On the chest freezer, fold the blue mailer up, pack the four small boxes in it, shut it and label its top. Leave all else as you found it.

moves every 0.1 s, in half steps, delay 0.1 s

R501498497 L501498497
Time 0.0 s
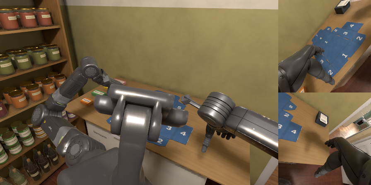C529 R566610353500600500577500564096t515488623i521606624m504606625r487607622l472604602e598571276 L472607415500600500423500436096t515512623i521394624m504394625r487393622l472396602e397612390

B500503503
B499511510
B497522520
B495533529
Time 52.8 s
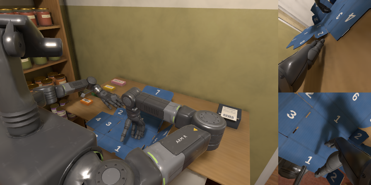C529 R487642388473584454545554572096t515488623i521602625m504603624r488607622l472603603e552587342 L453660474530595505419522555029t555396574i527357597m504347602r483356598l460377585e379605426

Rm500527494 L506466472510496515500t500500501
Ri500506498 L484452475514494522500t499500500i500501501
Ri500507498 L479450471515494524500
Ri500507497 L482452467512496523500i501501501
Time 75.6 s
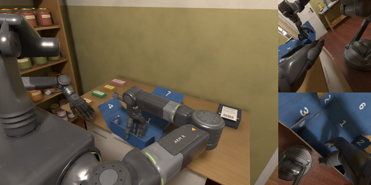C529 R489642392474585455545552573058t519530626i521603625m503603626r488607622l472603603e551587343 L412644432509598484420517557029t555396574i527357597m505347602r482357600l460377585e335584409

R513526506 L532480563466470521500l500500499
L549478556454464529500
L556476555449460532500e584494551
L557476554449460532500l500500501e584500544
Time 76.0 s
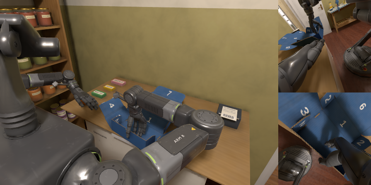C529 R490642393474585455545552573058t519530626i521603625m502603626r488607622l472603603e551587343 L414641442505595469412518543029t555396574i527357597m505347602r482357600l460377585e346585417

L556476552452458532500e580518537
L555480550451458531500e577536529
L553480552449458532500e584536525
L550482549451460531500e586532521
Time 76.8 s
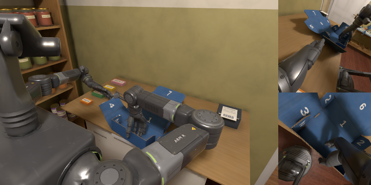C529 R490642393474585455545552573058t519530626i521603625m502603626r488607622l472603603e551586343 L433631458504558418401489488029t555396574i527357597m505347602r482357600l460377585e378592429

hold
Lr500499498
hold
hold
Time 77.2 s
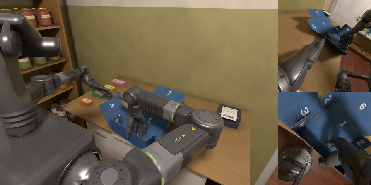C529 R490642393474585455545552573058t519530626i521603625m502603626r488607622l472603603e551586343 L434631459506553416402485484029t555396574i527357597m505347602r482356599l460377585e379593429

L503500505r500500499
L504502507
Lr500499499
Lr500495494
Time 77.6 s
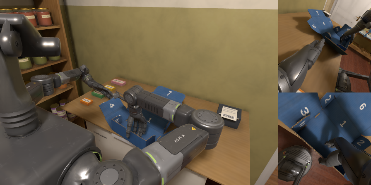C529 R490642393474585455545552573058t519530626i521603625m502603626r488607622l472603603e551586343 L434630460506554416402486484029t555396574i527357597m505347602r483360603l460377585e379592429

Lr500495494
hold
hold
Lt504502501i500501502r499500500
Lt519519512i499509510m500506506r500505504l500501501
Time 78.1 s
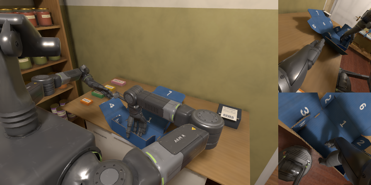C529 R490642393474585455545552573058t519530626i521603625m502603626r488607622l472603603e551586343 L434631460506554416402486484029t555396574i527357597m505347602r483358601l460377585e380593429

Lt522548530i498521519m501521516r502547520l502520515
Lt500576544i498530522m502533520r506589500l511563514
Lt457590540i498528518m502539516r507591462l517579485
Lt445572522m501527508r505554449l514559461
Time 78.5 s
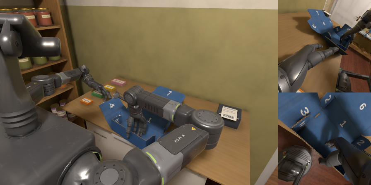C529 R490642393474585455545552573058t519530626i521603625m502603626r488607622l472603603e551586343 L434631460506554416402486484061t572453611i525381618m506373620r487429617l467420604e380593429

Lt458541505l511523463
Lt481520497r501502489l505503484
Lt489508498r500500494l502500494
Lr500499495l501500496
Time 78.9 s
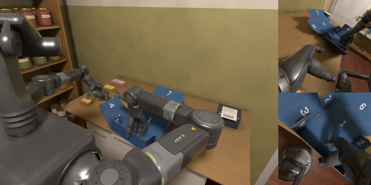C529 R490642393474585455545552573058t519530626i521603625m502603626r488607622l472603603e551586343 L434631460506554416402486484096t522510624i524394624m507393625r491461571l479462563e380593429

hold
hold
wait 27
L524506508486486508500
L543510516475474513500e528526496
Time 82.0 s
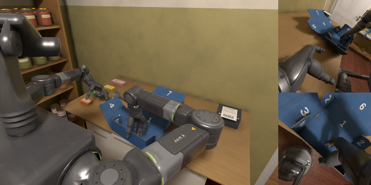C529 R490642393474585455545552573058t519530626i521603625m502603626r488607622l472603603e551586343 L434631460506554416402486484096t515512623i524394624m507393625r491460566l479461560e380593429

L556514517468466517500e534532498
L556514517467464518500e527528497
L553512517467464518500e520522497
L553514517466464517500e512522497
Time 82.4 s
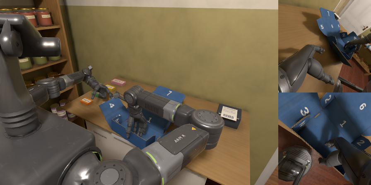C529 R490642393474585455545552573058t519530626i521603625m502603626r488607622l472603603e551586343 L443632462519539410409471469096t515512623i524394624m507393625r491460566l479461560e386597429

L554514515466464517500e507520496
L554514515467464518500e500520496
L554512515468464517500
L552514515468464517500
